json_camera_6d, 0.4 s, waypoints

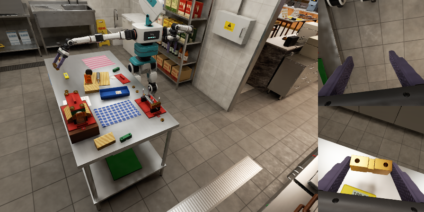R -1002 -398 1693, -54 84 9, -70 -51 50, 88. L 136 -611 1934, -10 76 64, 83 -28 47, 80. Base. Camera 1005, 10 -77 -63
{"right": {"position": [-1.002, -0.398, 1.693], "rotation": [-0.466, -0.208, -0.860, -0.702, -0.505, 0.502], "gripper": 0.088}, "left": {"position": [0.136, -0.611, 1.934], "rotation": [-0.542, -0.579, 0.609, 0.834, -0.281, 0.474], "gripper": 0.080}, "base": [0.000, 0.000, 0.000]}

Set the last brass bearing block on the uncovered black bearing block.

{"right": {"position": [-1.001, -0.402, 1.691], "rotation": [-0.463, -0.212, -0.861, -0.702, -0.506, 0.502], "gripper": 0.078}, "left": {"position": [0.137, -0.613, 1.932], "rotation": [-0.542, -0.579, 0.610, 0.834, -0.281, 0.475], "gripper": 0.080}, "base": [0.000, 0.000, 0.000]}
